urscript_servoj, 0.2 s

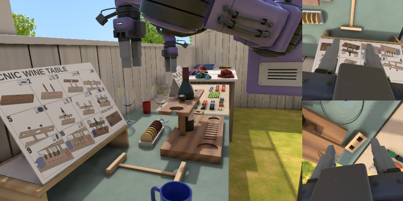R joints 129 37 47 88 -31 -91 13, 556 -231 1051, 0 0 -100, 76 -64 0, 67. L joints 109 70 94 114 -24 -136 -78, 431 299 1124, 0 0 -100, -8 100 0, 48. Torso joints 772. Base. Camera 68 790 1153, 51 -83 -24, -86 -51 -5
servoj([2.2434, 0.6408, 0.8232, 1.5322, -0.5479, -1.5852, 0.2188]) # right
rq_move(73) # right
servoj([1.8982, 1.2231, 1.6350, 1.9862, -0.4230, -2.3709, -1.3680]) # left
rq_move(125) # left
set_torso([0.772])
set_base([0.000, 0.000, 0.0000])

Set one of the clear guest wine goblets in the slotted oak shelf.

servoj([2.2437, 0.6413, 0.8223, 1.5325, -0.5468, -1.5863, 0.2185]) # right
rq_move(84) # right
servoj([1.8974, 1.2232, 1.6351, 1.9853, -0.4240, -2.3705, -1.3696]) # left
set_base([0.000, 0.000, 0.0001])
